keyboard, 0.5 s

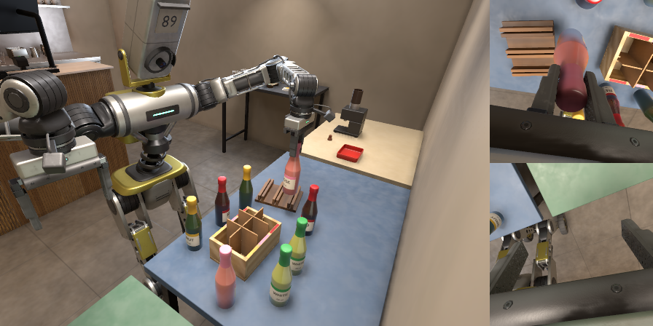R -304 322 390, 0 100 0, -68 0 -73, 110. L 178 379 764, 0 100 0, -60 0 -80, 27. Base. Camera 663, 2 49 87, 100 -4 0

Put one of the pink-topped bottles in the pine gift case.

L> a91 r21 s65 x27
